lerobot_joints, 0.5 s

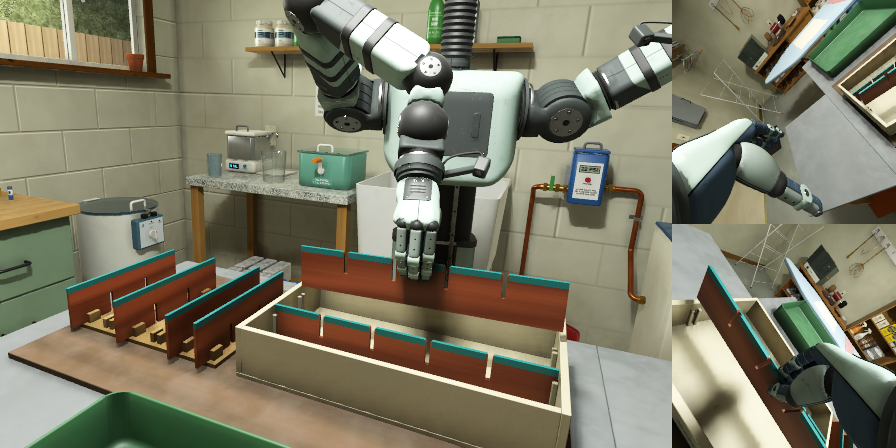R joints 124 11 54 107 56 13 8, 524 -54 131, 0 3 -100, 100 -7 0, 2, tips 13 32 105, 17 47 106, 3 46 105, -10 42 103. L joints 155 56 55 115 73 -9 -34, 468 283 312, 0 0 -100, -100 0 0, 81, tips 13 10 103, 18 -89 104, 3 -89 105, -11 -90 102. Torso joints 742. Base. Camera 1095 -84 334, -96 -14 -25, -15 99 3
{"right_j1.pos": 124.0, "right_j2.pos": 10.8, "right_j3.pos": 53.7, "right_j4.pos": 107.3, "right_j5.pos": 56.2, "right_j6.pos": 13.4, "right_j7.pos": 7.8, "right_grip.pos": 2, "right_thumb_x.pos": 12.7, "right_thumb_y.pos": 32.2, "right_thumb_z.pos": 104.8, "right_index_x.pos": 17.2, "right_index_y.pos": 47.1, "right_index_z.pos": 105.6, "right_middle_x.pos": 3.3, "right_middle_y.pos": 45.7, "right_middle_z.pos": 104.6, "right_ring_x.pos": -10.0, "right_ring_y.pos": 42.1, "right_ring_z.pos": 102.7, "left_j1.pos": 155.5, "left_j2.pos": 55.7, "left_j3.pos": 54.9, "left_j4.pos": 115.5, "left_j5.pos": 73.3, "left_j6.pos": -9.4, "left_j7.pos": -33.9, "left_grip.pos": 100, "left_thumb_x.pos": 12.6, "left_thumb_y.pos": 10.3, "left_thumb_z.pos": 103.3, "left_index_x.pos": 17.7, "left_index_y.pos": -89.0, "left_index_z.pos": 104.3, "left_middle_x.pos": 3.4, "left_middle_y.pos": -89.5, "left_middle_z.pos": 105.3, "left_ring_x.pos": -10.5, "left_ring_y.pos": -90.1, "left_ring_z.pos": 102.1, "t1.pos": 741.9, "forward.pos": 0.0, "left.pos": 0.0, "turn_left.pos": 0.0}

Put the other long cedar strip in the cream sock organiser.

{"right_j1.pos": 122.9, "right_j2.pos": 10.4, "right_j3.pos": 52.8, "right_j4.pos": 107.3, "right_j5.pos": 55.8, "right_j6.pos": 14.4, "right_j7.pos": 7.8, "right_grip.pos": 0, "right_thumb_x.pos": 12.8, "right_thumb_y.pos": 35.7, "right_thumb_z.pos": 104.6, "right_index_x.pos": 17.1, "right_index_y.pos": 45.0, "right_index_z.pos": 105.0, "right_middle_x.pos": 3.3, "right_middle_y.pos": 45.8, "right_middle_z.pos": 104.6, "right_ring_x.pos": -10.6, "right_ring_y.pos": 40.9, "right_ring_z.pos": 102.3, "left_j1.pos": 155.5, "left_j2.pos": 55.7, "left_j3.pos": 54.9, "left_j4.pos": 115.5, "left_j5.pos": 73.3, "left_j6.pos": -9.4, "left_j7.pos": -34.0, "left_grip.pos": 100, "left_thumb_x.pos": 12.6, "left_thumb_y.pos": 10.3, "left_thumb_z.pos": 103.3, "left_index_x.pos": 17.7, "left_index_y.pos": -89.0, "left_index_z.pos": 104.3, "left_middle_x.pos": 3.4, "left_middle_y.pos": -89.5, "left_middle_z.pos": 105.3, "left_ring_x.pos": -10.5, "left_ring_y.pos": -90.1, "left_ring_z.pos": 102.1, "t1.pos": 741.9, "forward.pos": 0.0, "left.pos": -0.1, "turn_left.pos": 0.0}
